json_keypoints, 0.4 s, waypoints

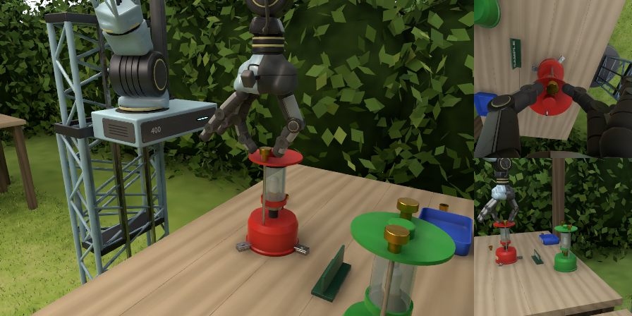R 561 -119 246, -1 1 -100, -99 -10 1, 35, tips 0 -31 176, 30 123 158, 0 28 178, -30 122 159. Camera 876 -686 426, -53 79 -31, 83 56 0
{"arm": {"points": [561.6, -119.5, 366.2, 588.2, -116.2, 246.0, 533.4, -121.7, 246.4], "thumb": [0.0, -30.5, 175.6], "index": [30.3, 123.0, 158.2], "middle": [0.0, 27.8, 177.9], "ring": [-30.3, 122.5, 158.5]}}

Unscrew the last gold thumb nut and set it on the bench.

{"arm": {"points": [561.4, -118.9, 372.3, 586.1, -127.2, 251.9, 533.8, -109.6, 252.6], "thumb": [0.0, -31.1, 176.1], "index": [30.3, 124.2, 157.2], "middle": [0.0, 28.2, 178.0], "ring": [-30.3, 124.4, 156.9]}}
